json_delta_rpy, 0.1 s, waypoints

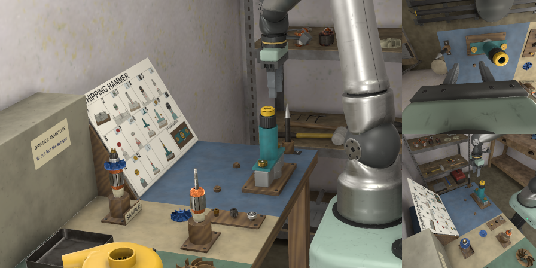R 336 -311 226, 0 1 -100, 0 100 1, 48. Camera -136 1357 757, 36 -86 -35, -93 -36 -7

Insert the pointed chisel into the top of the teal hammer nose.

{"arm": {"position": {"x": 0.2, "y": -43.9, "z": -18.6}, "rotation": {"roll": -0.4, "pitch": -0.1, "yaw": 0.3}}}
